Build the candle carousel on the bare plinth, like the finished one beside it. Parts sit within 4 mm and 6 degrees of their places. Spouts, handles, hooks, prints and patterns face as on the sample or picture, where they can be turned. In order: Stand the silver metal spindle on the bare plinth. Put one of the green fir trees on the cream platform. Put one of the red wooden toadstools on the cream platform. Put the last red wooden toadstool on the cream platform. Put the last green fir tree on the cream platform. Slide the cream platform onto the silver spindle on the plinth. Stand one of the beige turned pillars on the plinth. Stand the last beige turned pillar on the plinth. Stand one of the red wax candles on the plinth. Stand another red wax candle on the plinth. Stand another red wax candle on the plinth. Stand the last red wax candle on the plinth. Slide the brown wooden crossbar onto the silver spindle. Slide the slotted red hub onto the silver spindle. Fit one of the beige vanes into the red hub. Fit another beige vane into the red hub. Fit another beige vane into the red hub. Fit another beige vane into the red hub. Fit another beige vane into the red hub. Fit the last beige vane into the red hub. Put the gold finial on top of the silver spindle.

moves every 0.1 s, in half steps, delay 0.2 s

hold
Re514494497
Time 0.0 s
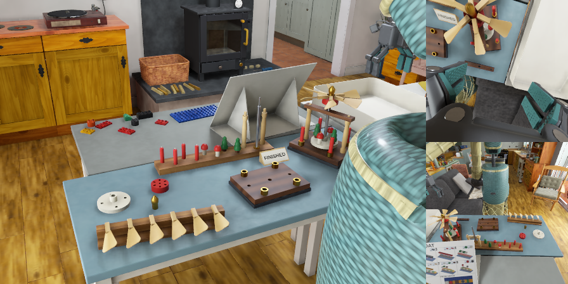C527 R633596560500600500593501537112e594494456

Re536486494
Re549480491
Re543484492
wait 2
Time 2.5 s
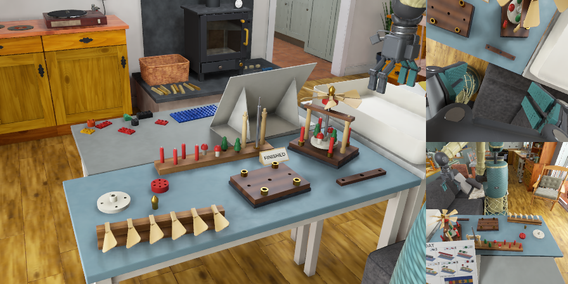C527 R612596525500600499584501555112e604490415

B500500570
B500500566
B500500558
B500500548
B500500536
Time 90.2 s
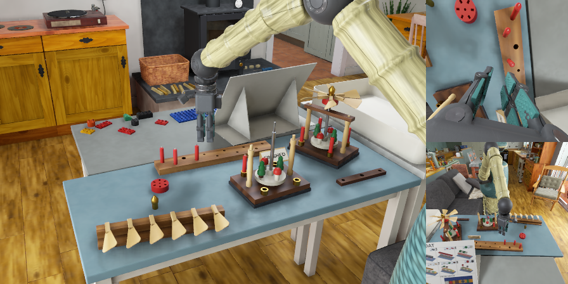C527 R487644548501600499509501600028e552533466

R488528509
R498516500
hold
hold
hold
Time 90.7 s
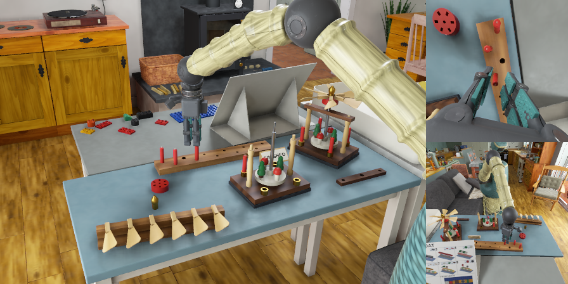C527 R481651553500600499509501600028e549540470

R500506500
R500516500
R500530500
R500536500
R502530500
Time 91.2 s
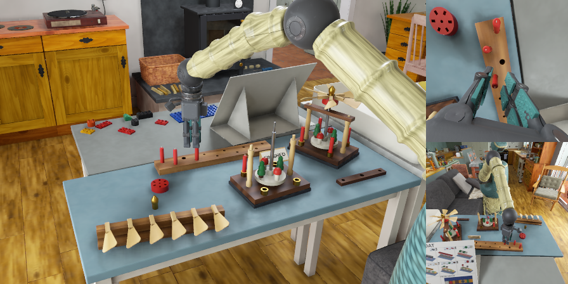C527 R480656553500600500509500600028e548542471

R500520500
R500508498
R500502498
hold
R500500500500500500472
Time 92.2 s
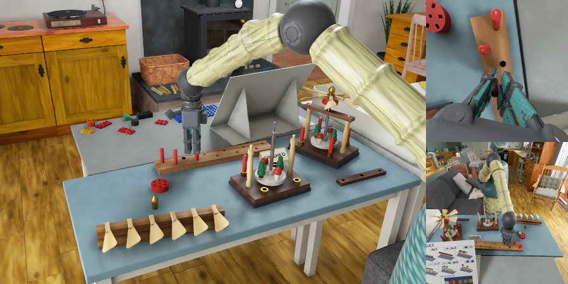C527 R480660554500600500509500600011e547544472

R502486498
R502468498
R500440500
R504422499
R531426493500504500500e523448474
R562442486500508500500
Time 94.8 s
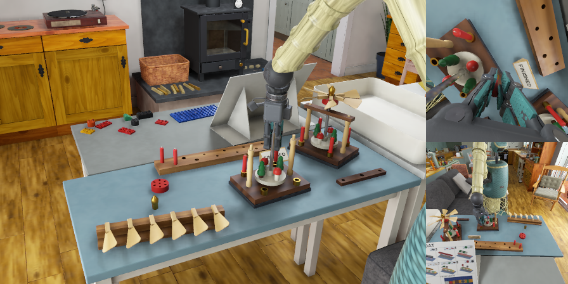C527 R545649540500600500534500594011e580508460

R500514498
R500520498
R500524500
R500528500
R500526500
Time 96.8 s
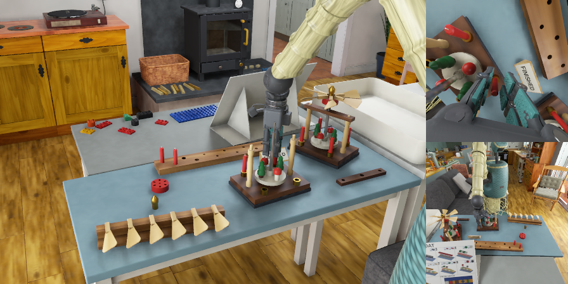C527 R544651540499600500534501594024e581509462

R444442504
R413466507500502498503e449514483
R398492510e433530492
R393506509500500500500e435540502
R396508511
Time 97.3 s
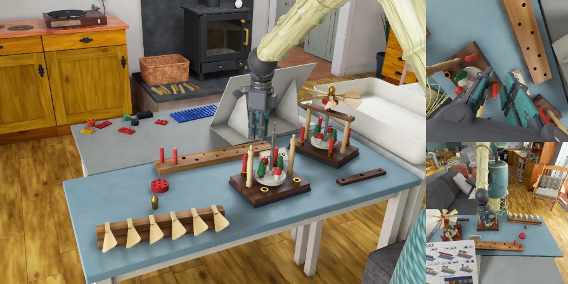C527 R524640542501600500535500594027e572510457

R396510511
R393510509
R393510509
R396510511
R396510511
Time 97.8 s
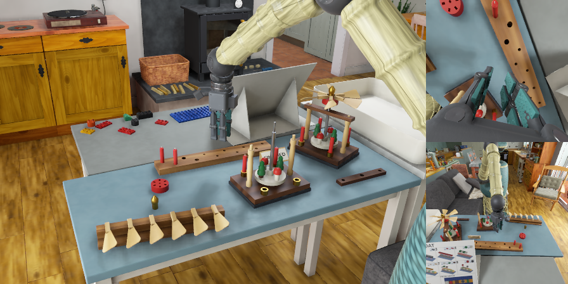C527 R498642545501600499535500594028e556524459

R396510511
R395510509
R395510509e445574510
R398510510
R406516509
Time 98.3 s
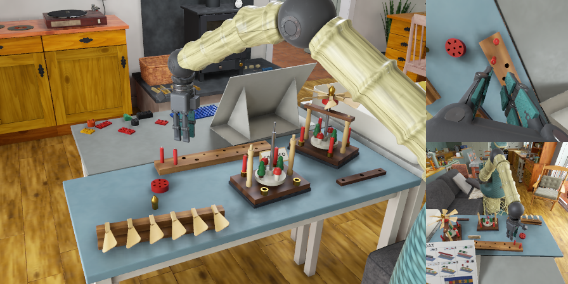C527 R469644548501600499535501594028e541542463

R424524507
R456528506
R484526503
hold
R500504500
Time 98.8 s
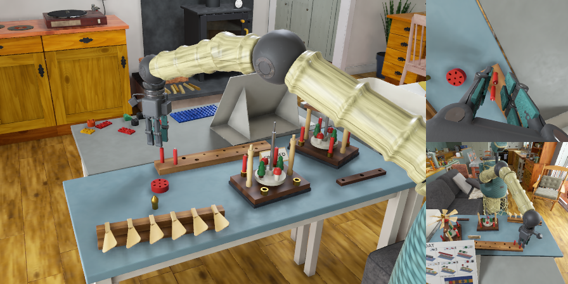C527 R452651550500600499535500594028e533560467

hold
hold
R502506500
R502514500
R500528500
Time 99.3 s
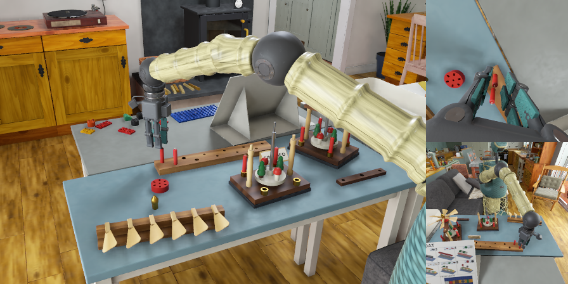C527 R452652550500600500535500594028e532560467

R500536500
R500530500
R500520498
hold
hold
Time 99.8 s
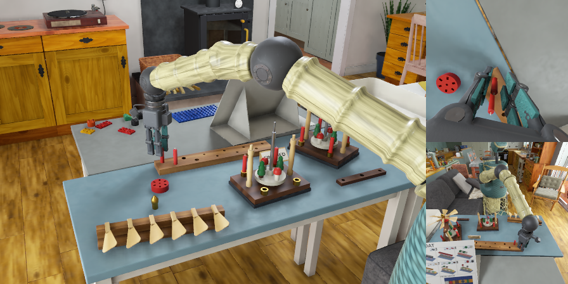C527 R452659550500600499535501594027e532563468

hold
R502500500500500500472
hold
hold
hold
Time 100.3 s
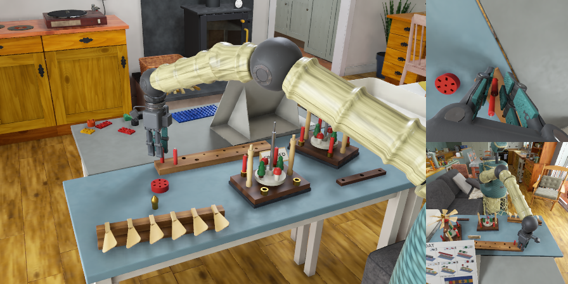C527 R452660550500600499535501594012e532563468

hold
hold
R500486500
R500468500
R500440498
R502418498
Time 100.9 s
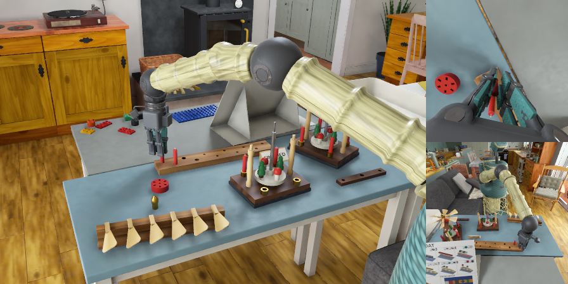C527 R452658550500600499535501594011e532562468

R511402493
R525402484500502498500
R547412471500504500500e527412455
R567430459500506500500e534398443
R583450451500508498500
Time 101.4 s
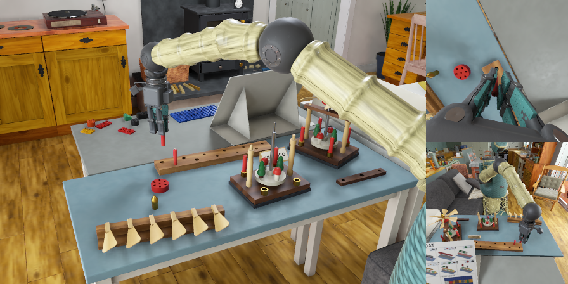C527 R456635547500600500536500593011e538545461

R591468447500510498500
R593478447500510498500
R592478445498508498500
R592478445498508498500
R592480445500508498500e548434440
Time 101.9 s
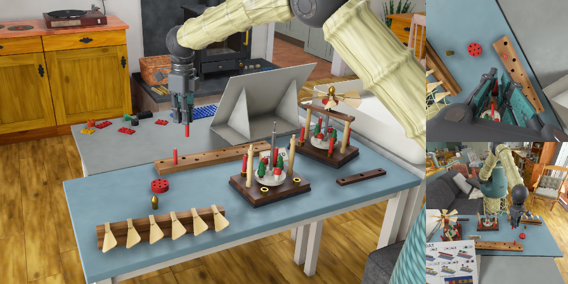C527 R479624534499600500543500590011e551518445

R592480445500508498500e548440438
R592478445500510500500e550444440
R592480445498510500500e552448441
R592480445498508498500
R593484447500508498500
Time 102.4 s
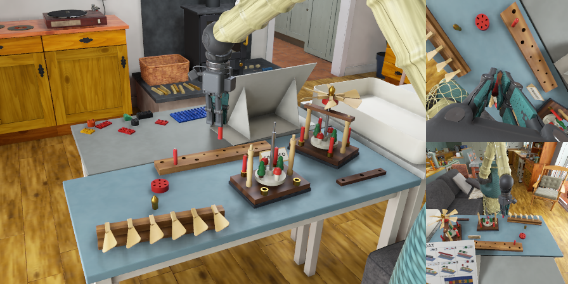C527 R508618517498600500551500586011e566501429

R591494447500508498500
R581524451500508498500
R565560461500506498500
R538588477498504498500
R514600491e470522540
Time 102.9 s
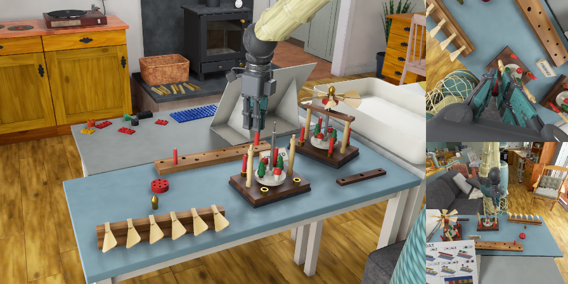C527 R529619504499600501557500582011e578493418

R503600497
R500590498
R500562500
R502536500
R500514498
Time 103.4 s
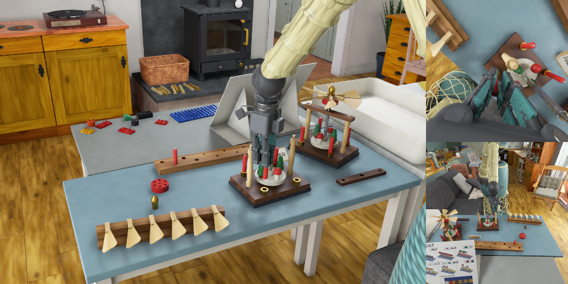C527 R532646502499600500558501582011e570500430

R500504498
hold
R500500500
hold
hold
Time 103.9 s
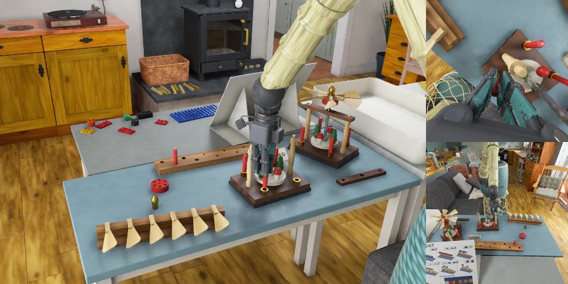C527 R533648502499600500558501582011e570500432

R500504500
R500508500
R500512500
R500514500
R500520498
R500524498
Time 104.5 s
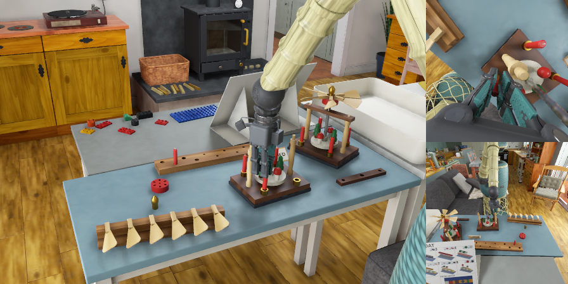C527 R533650502499600500558501582011e569501433

R500526500
R500526500
R502524500
hold
hold
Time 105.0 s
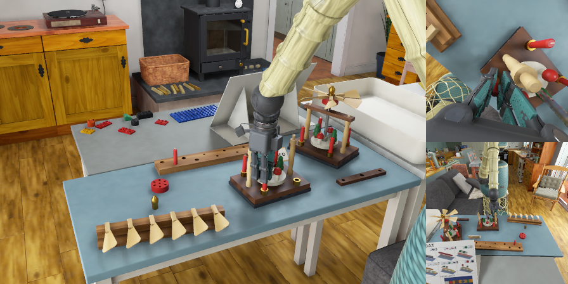C527 R532654502500600500558500582011e567503435

R500514500
R500504498500500502513
R500502498
hold
hold
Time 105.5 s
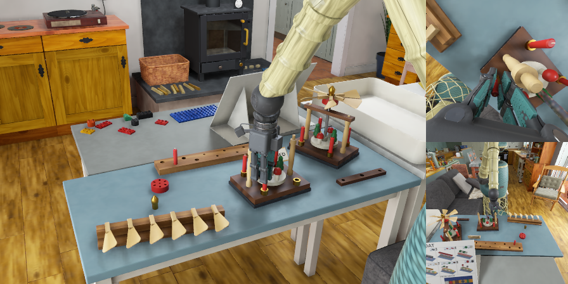C527 R532654502499600500558500582025e568503435

R500496500
R500486500
R500470500
R500442500e511480459
R500418500e518472445
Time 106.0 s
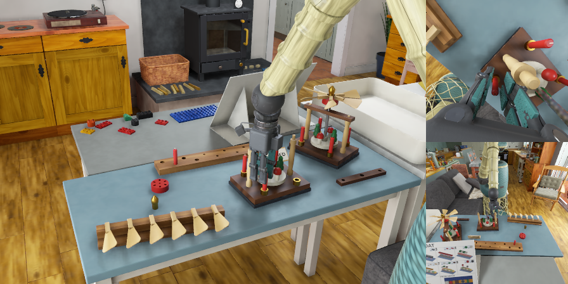C527 R532651502499600500558501582025e569501434

R500402498e530468442
R498396500e533470446
R486404509500496498500e526478461
R466422520500488498503e511492487
R440470536500480498500
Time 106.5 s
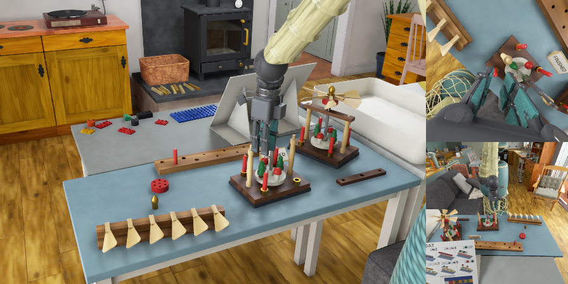C527 R531625503499600501557500582025e577494419

R421516550500474500500
R410540557500472500500
R410540555500472500500
R411536553500472500500e450552571
R412536555500472500500e452556568
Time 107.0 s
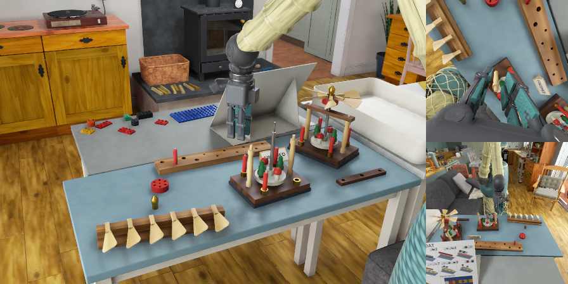C527 R511626516500600500536500593028e568502434

R412540555500470502500e454560568
R412540555500470502500
R412538555500472502500
R412538555502472502500
R411540553502472502500
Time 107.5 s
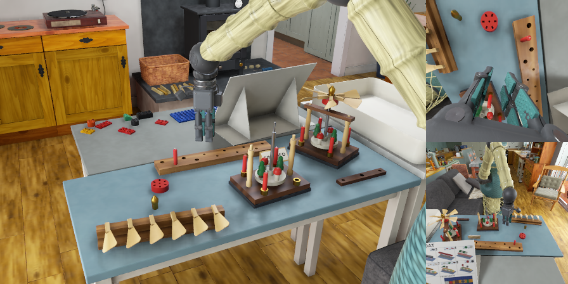C527 R487636531501600499510501600028e555519452

R413540552500472502500
R423542548500474502500
R437544541500478502500
R462538523500488502500
R485532507502496502500
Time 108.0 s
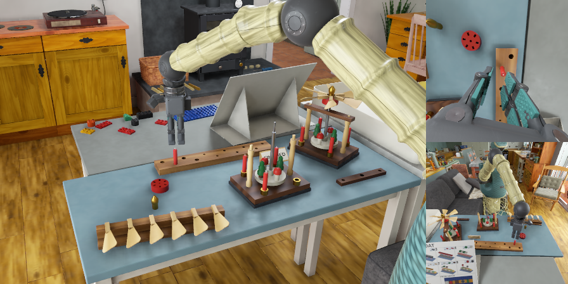C527 R464648545501600499484501599028e544542467

R498518498
R500506498
hold
hold
R500506498
R500516498
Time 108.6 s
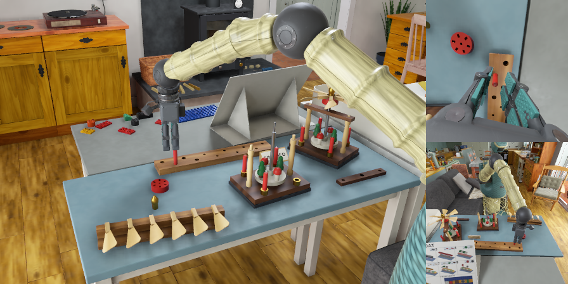C527 R463651545500600500483500599028e543545469

R500530500
R500536500
R500530500
R500520500e491512498
hold
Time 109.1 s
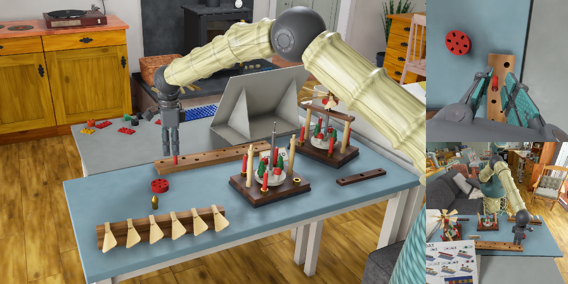C527 R463658545500600500483500599028e542549470

R500502498
hold
R500498500500500500472
hold
hold
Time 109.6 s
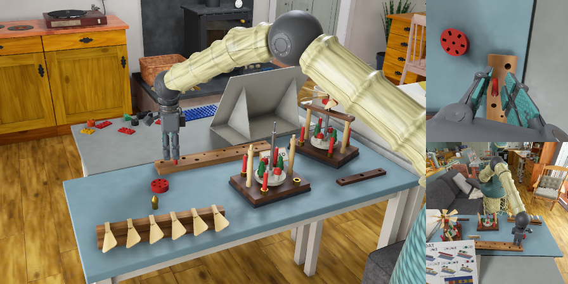C527 R463660545500600500483500599027e541549469

hold
hold
R500500498
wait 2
R500500500
R500492500
R500480500
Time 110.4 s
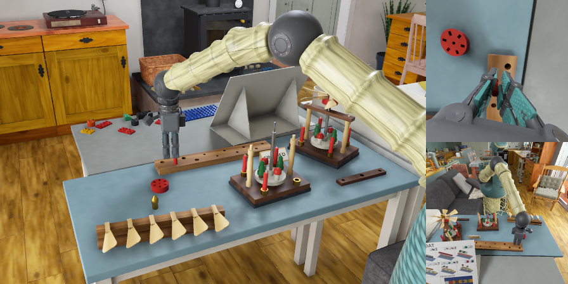C527 R463659545500600500483500599011e541549469

R500458500
R500432498
R502410498
R505398497
R519398494
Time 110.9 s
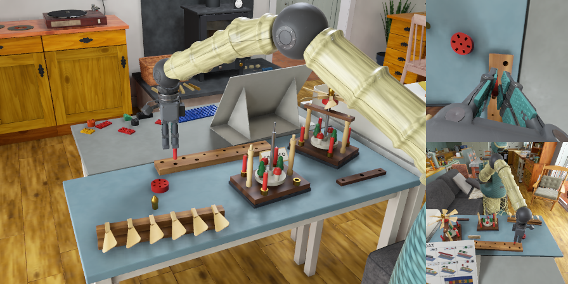C527 R463645545500600500483500599011e544543467

R538404487
R559416479
R576434473e553422464
R588452470e559422462
R593462467e564426463
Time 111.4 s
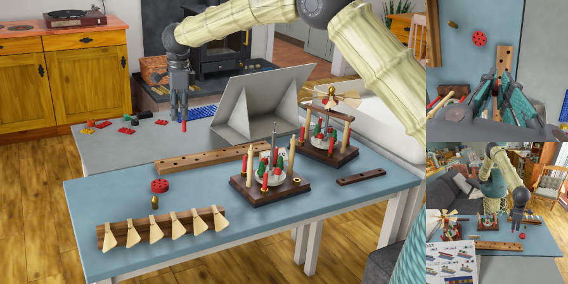C527 R476621541499600500483499599011e556524460

R597466468
R599466466
R599468466
R599468468
R597468468
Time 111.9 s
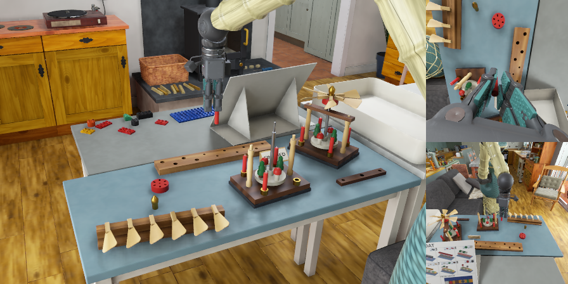C527 R502612532499600501483499599011e575505449

R597466466e566454457
R597466466
R597468466
R599468468
R599468468
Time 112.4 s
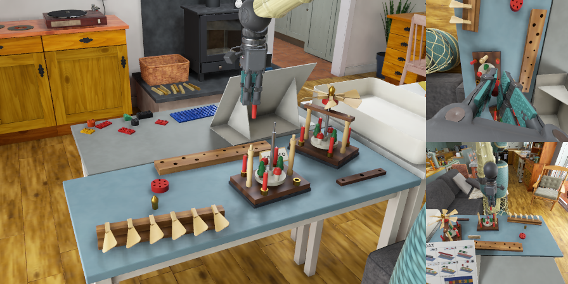C527 R529602523499600501483499599011e596492438

R597480466
R595502467e550480456
R578536474e510488463
R549572483e487500497
R523598493e476512530
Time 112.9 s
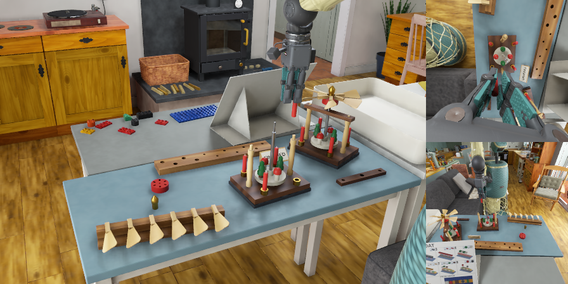C527 R556603514499600500483500599011e612485426

R508608500
R502608500
R500604498
R500600498
R500594500
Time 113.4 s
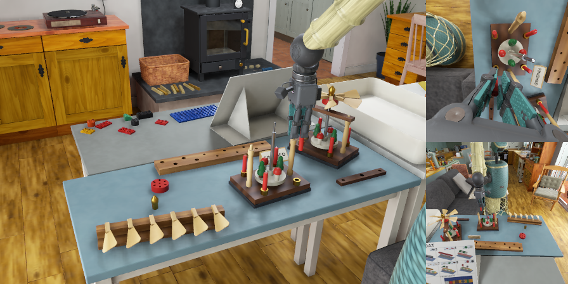C527 R558630513500600500483500599011e604490439

R500574500
R500546498
R500522498
R500508498
hold
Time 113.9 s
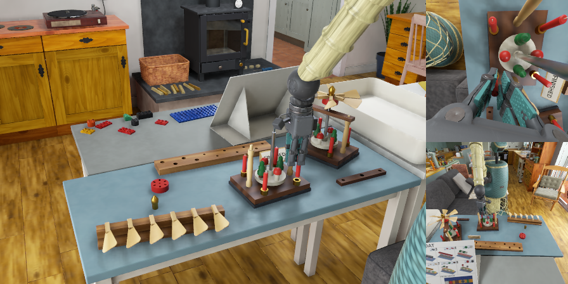C527 R558648513500600500483500599011e598496450

hold
hold
R500506500e490502500
R500512500
R500514500
R500512500
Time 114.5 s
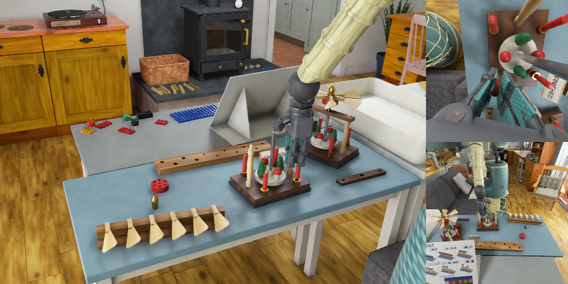C527 R558649513500600500483500599011e596497450

R500516498
R500524498
R500530500
R500528500
R502526500
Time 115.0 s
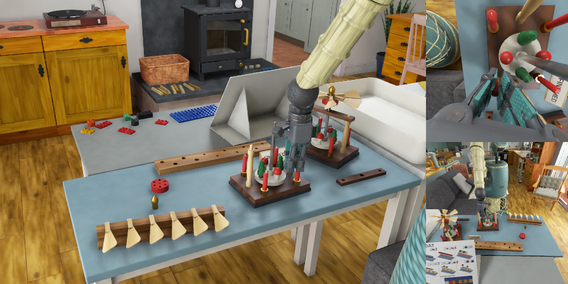C527 R557654513500600500483500599011e594499453

hold
hold
R500514500
R500504498498500500513
R500502498
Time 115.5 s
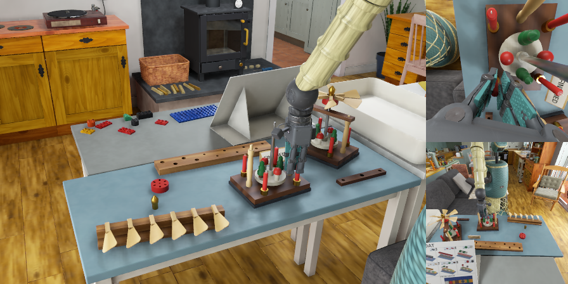C527 R558654513500600501483499599011e594499453

hold
hold
R500496500
R500486500
R500470500
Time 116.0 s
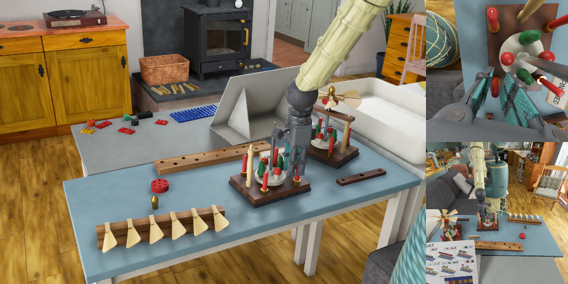C527 R557654513500600500483500599025e595499453

R500442498
R502418500
R513404503500498500500
R529410510500496500500e551470452
R558452522500494500500
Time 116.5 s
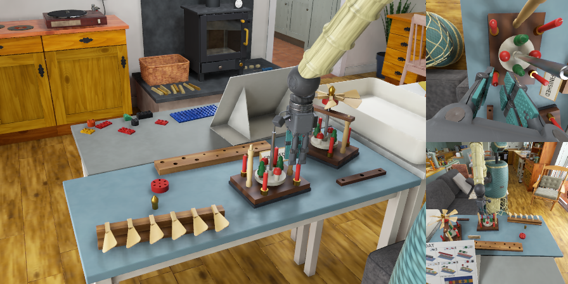C527 R558639513500600500483500598025e603492443

R585500530500490498518
R594538534498488498500
R591552533500488500500
R589556529500490500500
R589556529500490500500
